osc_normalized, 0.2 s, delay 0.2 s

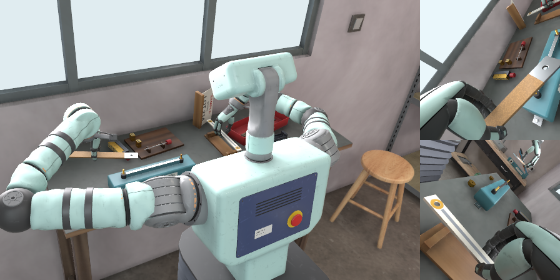R 542 -249 915, 1 0 -100, 0 100 0, 13, tips 13 26 104, 18 52 105, 4 51 106. L 451 277 1033, 0 0 -100, -92 40 0, 24, tips 13 -21 104, 18 -57 106, 3 -57 105. Base. Camera -552 551 1787, 69 -47 -56, -51 -86 9

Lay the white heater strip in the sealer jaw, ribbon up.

[0.002, -0.001, 0.071, 0.000, 0.000, 0.000, 1.00, 0.000, 0.000, 0.000, 0.000, 0.000, 0.000, 0.000, 0.000, 0.000, 0.000, 0.000, 0.000, 0.000, 0.000, 0.000, 0.78, 0.000, 0.000, 0.000, 0.000, 0.000, 0.000, 0.000, 0.000, 0.000, 0.000, 0.000, 0.000]
